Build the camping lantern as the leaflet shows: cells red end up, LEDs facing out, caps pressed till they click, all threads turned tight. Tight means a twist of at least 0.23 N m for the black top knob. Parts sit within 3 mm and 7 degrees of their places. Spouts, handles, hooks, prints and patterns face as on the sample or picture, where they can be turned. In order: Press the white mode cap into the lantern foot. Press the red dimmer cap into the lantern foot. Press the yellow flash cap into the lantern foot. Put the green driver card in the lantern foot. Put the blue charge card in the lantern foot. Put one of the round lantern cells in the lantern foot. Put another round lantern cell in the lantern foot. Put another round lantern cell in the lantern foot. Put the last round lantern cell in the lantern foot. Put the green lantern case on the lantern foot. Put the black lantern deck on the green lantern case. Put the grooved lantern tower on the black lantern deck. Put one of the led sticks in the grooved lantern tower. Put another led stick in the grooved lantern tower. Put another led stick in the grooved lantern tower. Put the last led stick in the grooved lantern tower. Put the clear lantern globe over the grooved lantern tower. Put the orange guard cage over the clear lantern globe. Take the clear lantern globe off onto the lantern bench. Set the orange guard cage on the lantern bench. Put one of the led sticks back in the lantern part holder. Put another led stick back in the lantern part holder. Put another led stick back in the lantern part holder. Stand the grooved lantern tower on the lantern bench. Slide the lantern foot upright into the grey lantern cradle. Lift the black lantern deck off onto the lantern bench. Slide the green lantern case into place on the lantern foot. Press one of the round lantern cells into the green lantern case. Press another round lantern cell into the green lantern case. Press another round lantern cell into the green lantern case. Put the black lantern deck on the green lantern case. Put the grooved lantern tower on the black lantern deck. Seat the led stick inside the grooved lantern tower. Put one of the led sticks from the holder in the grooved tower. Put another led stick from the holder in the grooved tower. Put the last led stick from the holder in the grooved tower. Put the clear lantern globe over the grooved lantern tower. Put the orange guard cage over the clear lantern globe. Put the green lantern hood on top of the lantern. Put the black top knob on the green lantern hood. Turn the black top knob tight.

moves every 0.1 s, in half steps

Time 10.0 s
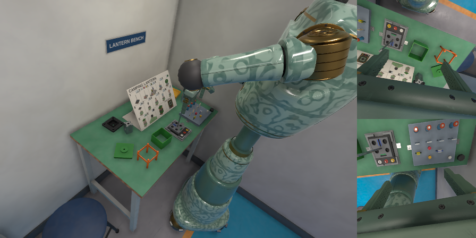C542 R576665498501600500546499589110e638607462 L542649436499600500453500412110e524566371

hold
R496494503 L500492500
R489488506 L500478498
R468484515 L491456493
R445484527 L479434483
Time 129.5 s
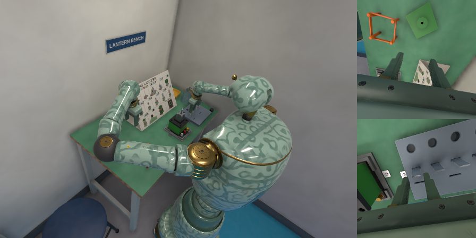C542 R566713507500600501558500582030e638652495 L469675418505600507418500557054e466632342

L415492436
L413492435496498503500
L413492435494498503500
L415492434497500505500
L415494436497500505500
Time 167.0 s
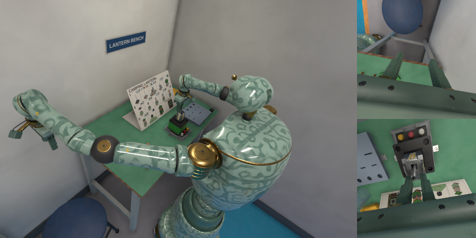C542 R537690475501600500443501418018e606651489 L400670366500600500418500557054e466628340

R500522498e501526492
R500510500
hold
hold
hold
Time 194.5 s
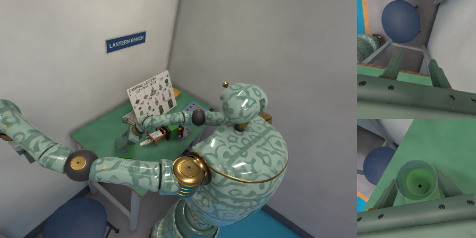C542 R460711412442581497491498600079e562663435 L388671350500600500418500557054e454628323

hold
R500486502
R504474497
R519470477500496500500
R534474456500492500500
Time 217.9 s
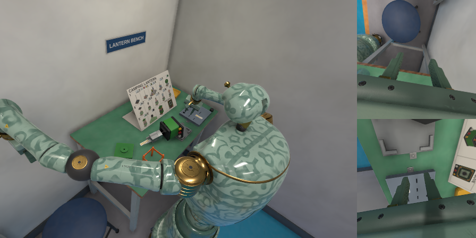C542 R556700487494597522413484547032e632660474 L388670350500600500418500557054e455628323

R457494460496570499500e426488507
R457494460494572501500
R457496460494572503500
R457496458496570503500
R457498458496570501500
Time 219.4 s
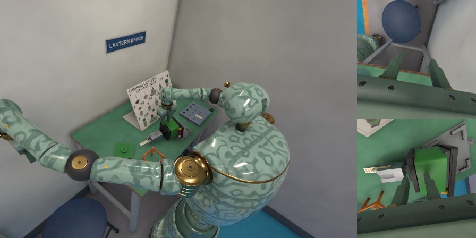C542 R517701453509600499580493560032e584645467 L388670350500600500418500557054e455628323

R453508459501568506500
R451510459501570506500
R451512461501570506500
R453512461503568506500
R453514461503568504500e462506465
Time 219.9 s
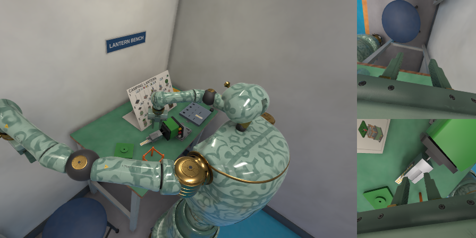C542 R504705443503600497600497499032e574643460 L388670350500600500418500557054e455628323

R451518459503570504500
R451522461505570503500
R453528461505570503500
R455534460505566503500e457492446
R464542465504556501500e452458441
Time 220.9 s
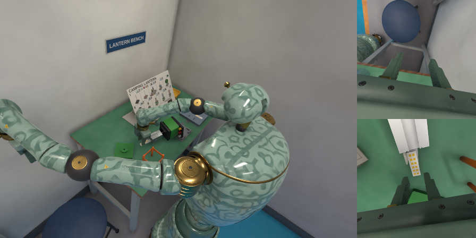C542 R486724428499600501562501421032e553641431 L388670350500600500418500557054e455628323

R500512500
R502504500
hold
hold
R502504500
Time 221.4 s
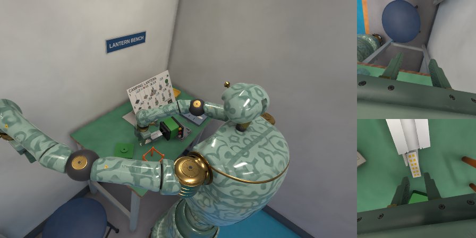C542 R486725429499600501561501421032e553643431 L388670350500600500418500557054e455628323

R502510500
R500516498500502502500
R500518498e501524496
R500516500e503526493
R502514500502502500500e503522493
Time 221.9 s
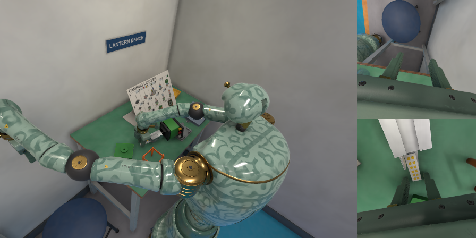C542 R486730429499600501560501420032e554647429 L388670350500600500418500557054e455628323

hold
R500502500500500500500
hold
R502500498500500500486
hold
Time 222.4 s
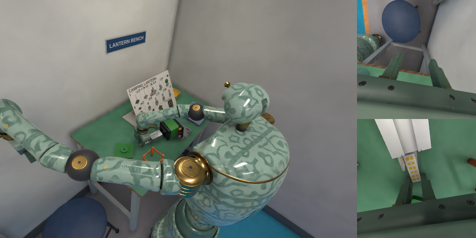C542 R486730428499600501560502420019e554649429 L388670350500600500418500557054e455628323

hold
hold
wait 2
R500484502
R500468502
R505446507500494500500
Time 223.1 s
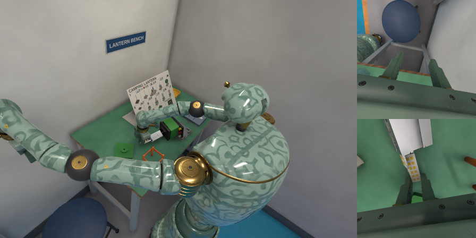C542 R486726429499600501561502420019e553645430 L388670350500600500418500557054e455628323

R511430517500484500500
R518430538500464500500
R525440559498442500500
R531452568498432500500
R533462570498430500500
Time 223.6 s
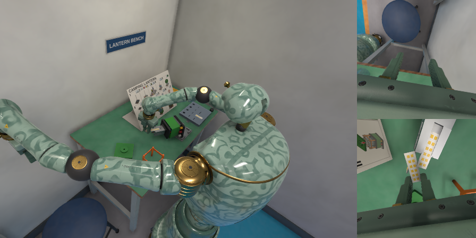C542 R492710442498600500589502455019e560632446 L388670350500600500418500557054e455628323

R535470567498430498500
R536478565500428498500
R536484565500428500500
R538486563498430498500
R540486561498430498500e536500535
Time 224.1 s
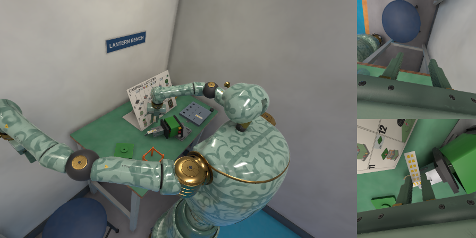C542 R502705460499600499598501521019e571631459 L388670350500600500418500557054e455628323

R540488561500428498500e537496531
R542488560500428498500
R543490558498430498500
R545492556498430498500
R545494556500428498500
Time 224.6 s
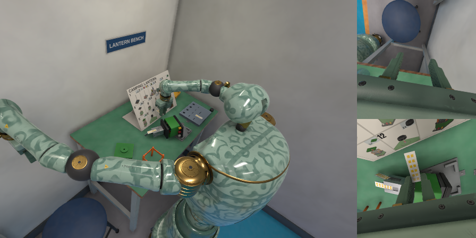C542 R514703476502600498564500577019e582632468 L388670350500600500418500557054e455628323

R547494555500428498500
R549496553500430498500
R551496553500430498500
R551496553500428498500
R552498549500428498500
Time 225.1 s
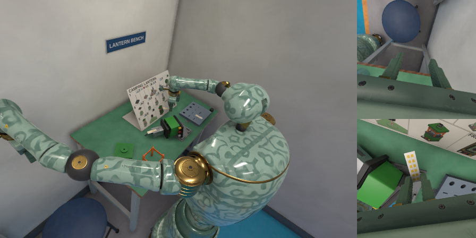C542 R526702489504600500508500600019e593635474 L388670350500600500418500557054e455628323

R552500549502430498500
R554498548502430498500e547502517
R556500546500428498500e549502515
R555500544500428498500
R555502544502430500500
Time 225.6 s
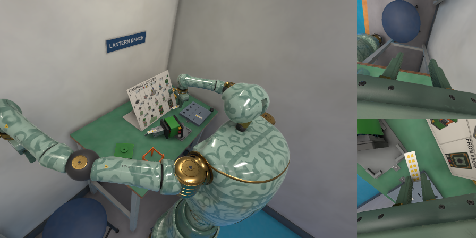C542 R541702502505600504444499583019e606637478 L388670350500600500418500557054e455628323

R557504542502430500500
R559504540502430498500
R561504539502430498500
R563506539502428500500
R562506537502428500500
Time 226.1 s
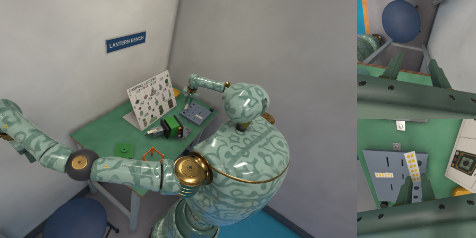C542 R559704514502600509403499524019e622641480 L388670350500600500418500557054e455628323

R564508535502428500500
R564510533502428500500
R566512532502430500500
R568514532502430500500e554504494
R567518530500428500500e551504490
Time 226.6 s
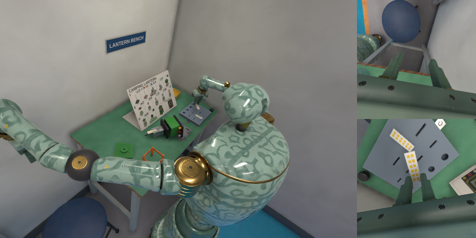C542 R577707523496599510409501458019e638644478 L388670350500600500418500557054e455628323

R569522528500428500500e549506488
R568528524502432502500
R560538521502440502500
R547544517500452502500
R528550508500472500500
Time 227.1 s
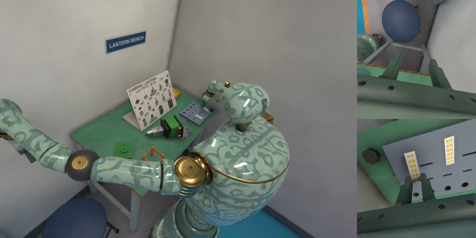C542 R593717529491599507443501418019e648647475 L388670350500600500418500557054e455628323

R508550501
R500536498
R500518500
hold
hold
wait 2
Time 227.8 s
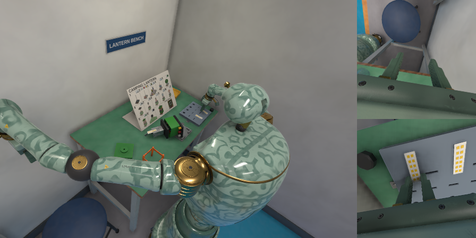C542 R593724529491599507445501417019e646651475 L388670350500600500418500557054e455628323

hold
hold
hold
R502504498500498500500
R502508498500498500512
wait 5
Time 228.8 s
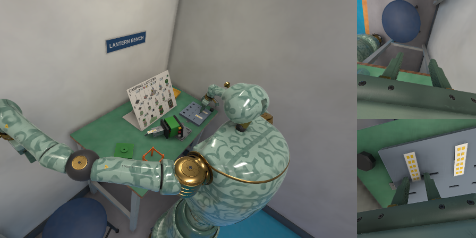C542 R593725529491599507445501416031e646651474 L388670350500600500418500557054e455628323

R500486500
R498468498500504500500
R487450494500518500500
R474442486500536500500
R460448480500552500500
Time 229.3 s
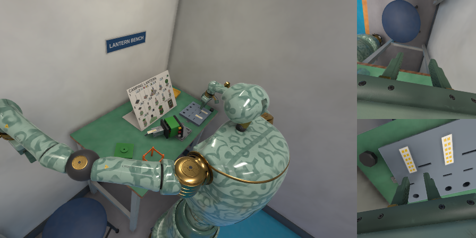C542 R590716527492599508434501425031e647647475 L388670350500600500418500557054e455628323

R454460475498564498483
R449468473498570498500e467482511
R449474471498572500500
R451478471498572500500
R451482469498570498500
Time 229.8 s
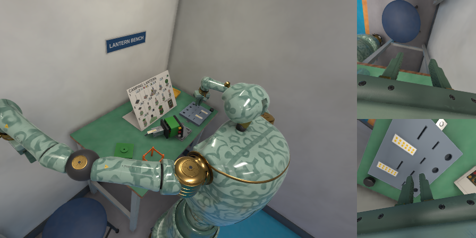C542 R576707520498599510402500479014e639644478 L388670350500600500418500557054e455628323

R451484469498570500500
R451486469498572500500
R452486467498572500500
R452488467498572500500
R452490467498570500500
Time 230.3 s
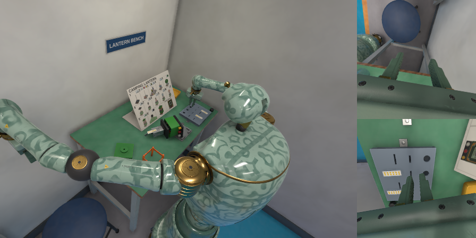C542 R563703512503600508410499544014e627641480 L388670350500600500418500557054e455628323

R454492465498570500500
R454490465500572502500
R456492464500572502500e458480500
R456494462498572502500
R454494463498570502500
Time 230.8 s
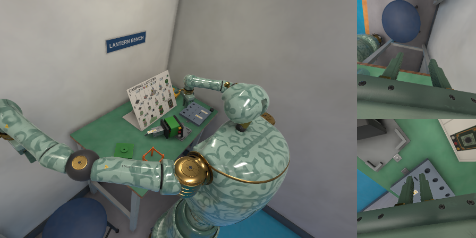C542 R550702502505600504457499590014e616637480 L388670350500600500418500557054e455628323

R454494463498570502500
R456494462500570502500
R457494460500570502500
R457496460500570502500
R457496460498572502500
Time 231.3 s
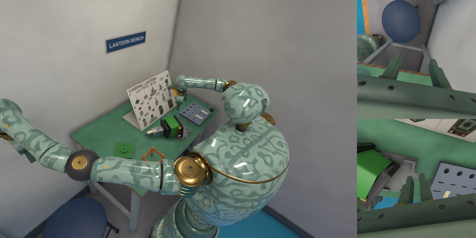C542 R537701492504600500522499598014e605634478 L388670350500600500418500557054e455628323

R457496460500572502500
R457498460500570502500
R457498458500570502500
R459498458500572502500
R459498458500572502500
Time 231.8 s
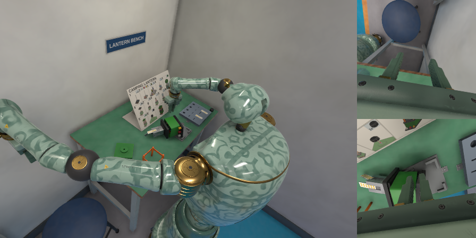C542 R525700481501600498578500563014e595630474 L388670350500600500418500557054e455628323

R461498457500570500500
R461500457502570500500
R461500455502570502500
R463500455502572502500e462482478
R465500455500570500500e460480474
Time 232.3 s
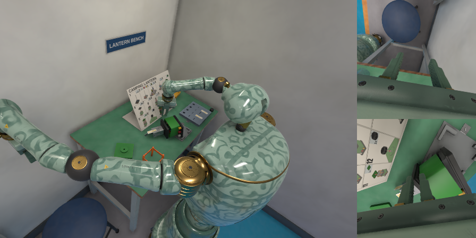C542 R514700469499600499600501501014e584626469 L388670350500600500418500557054e455628323

R463502455500570500500
R463502455502570500500
R464502453502570500500
R466502453502572502500
R466506453502570500500
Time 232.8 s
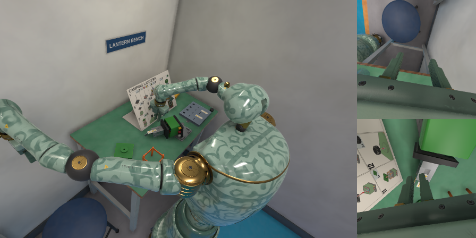C542 R503701457498600500579501439014e573623460 L388670350500600500418500557054e455628323

R471508454500564498500e451466443
R475510457500558498500e443438418
R482510474502544500500e454450424
R488514488502528502500e470480450
R495524495500512502500e482504474
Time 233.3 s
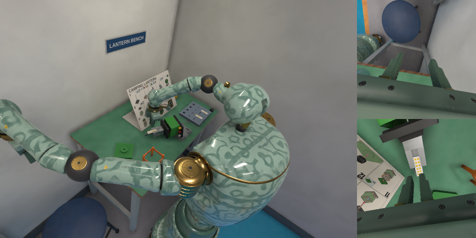C542 R497704448499600501543501410014e560614443 L388670350500600500418500557054e455628323

R500528498e493516495
R502518500
hold
R500498500
hold
hold
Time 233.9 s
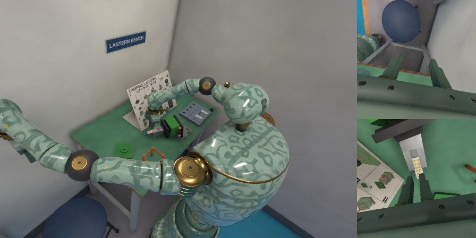C542 R496708448499600501542501409014e559616443 L388670350500600500418500557054e455628323

B501506500
B502517500
B503524501
B502522502
B501512501
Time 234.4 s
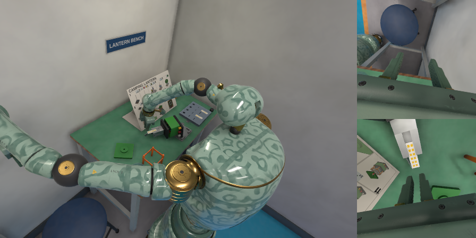C542 R488709442499600501543501410014e552616438 L381671344500600500418500557054e448628318

hold
hold
hold
hold
hold
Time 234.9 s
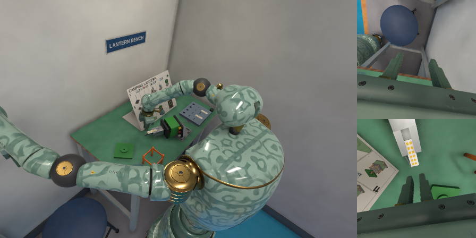C542 R489709442499600501543501410014e552616438 L381670345500600500418500557054e447628318

hold
hold
hold
hold
R500496500500490500500
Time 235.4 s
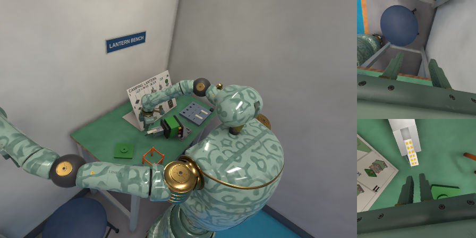C542 R489709442499600501543501410014e551616438 L381670345500600500418500557054e447628318

R502494500500478500500e509508517
R500494500500460500500e515524530
R500496500500444500500e517532534
R498496502500436500500e517536530
R500498502500432500500
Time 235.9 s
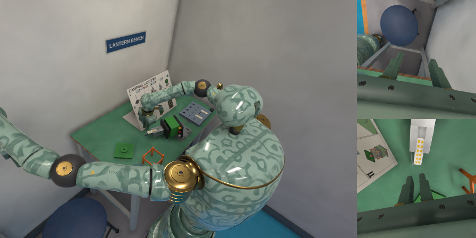C542 R489707442499600501575501434014e555622444 L381670345500600500418500557054e447628318

R498498502500430500500
R500498500500428500500
R500498500500430500500
R500498502500430500500
R500498502500430500500
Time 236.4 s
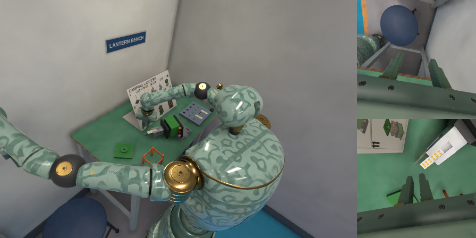C542 R488707443499600501600501495014e557627447 L381670345500600500418500557054e447628318

R498498502500430500500
R498498502500430500500
R500500502500430500500e503510504
R500500502500430500500
R500498500500428500500
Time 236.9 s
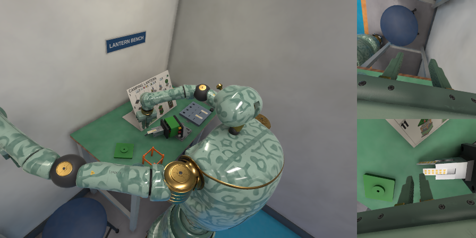C542 R488707444499600501582500558014e558631448 L381670345500600500418500557054e447628318

R500498500500430500500
R498500502500430500500
R498502502500430500500
R500500502500428500500e502508500
R500500502500430500500
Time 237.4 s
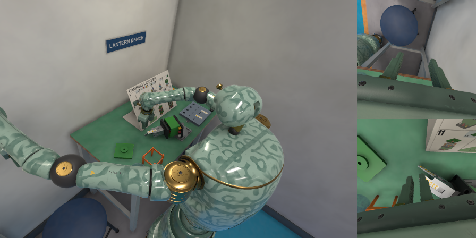C542 R488707445499600501528500596014e558635449 L381670345500600500418500557054e447628318

R500502502500430500500
R500502502500430500500
R498502502500432500500
R500504500500442500500
R500506500500456500500
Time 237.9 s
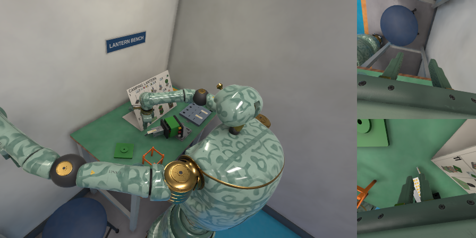C542 R487708445499600500466499594014e559639448 L381670345500600500418500557054e447628318

R500520500500476502500
R500532500500492502500
R502528500
R500514498
R500506498
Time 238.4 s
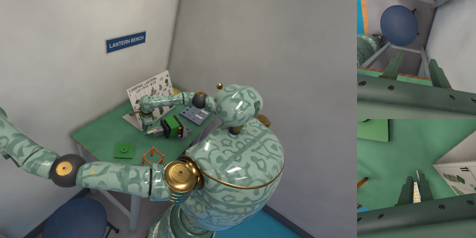C542 R487714445499600501456499590014e559643447 L381670345500600500418500557054e447628318

hold
hold
R502498500
hold
R502500500
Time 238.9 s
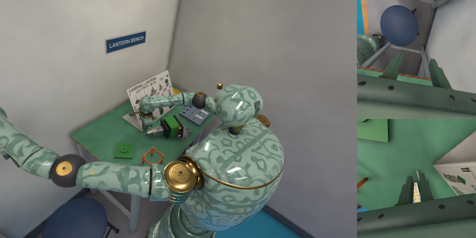C542 R487715445499600501456499590014e559643447 L381670345500600500418500557054e447628318

R502512500
R504524501e497508496
R507524503
R509518505
R513510504
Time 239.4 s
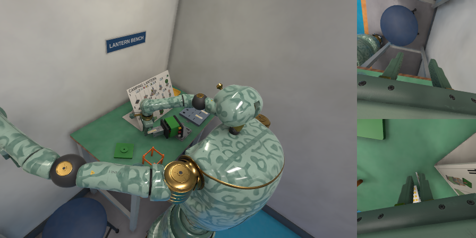C542 R489720446499600501456499590014e559645447 L381670345500600500418500557054e447628318

R515500506
R515496508
R515496506
R511496504
R502498502500502500500
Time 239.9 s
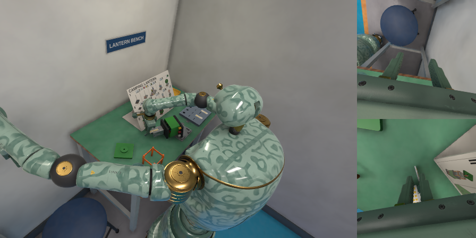C542 R492720447499600501456499590014e562645451 L381670345500600500418500557054e447628318

R495500497500508500500
R491502493500518500500
R493500495500536500500
R498500500500554500500
R500500502500566502500
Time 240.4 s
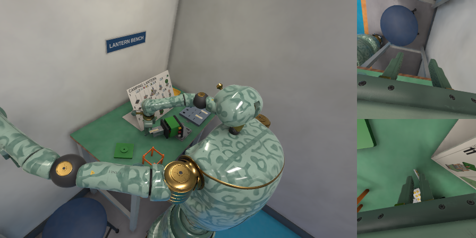C542 R490720447499600501488499599014e561644449 L381670345500600500418500557054e447628318

R500500500500570502500
R502500500502570502500e496486501
R500500498502570500500
R500500500500570500500
R502502500500572502500
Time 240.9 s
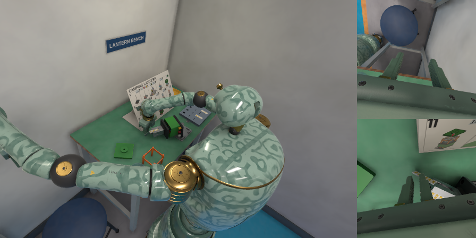C542 R490720447499600503546498589014e560642449 L381670345500600500418500557054e447628318

R502500500502572502500
R500500502502570500500
R500500502502570500500e491486491
R502500500502570500500
R500500500502572500500
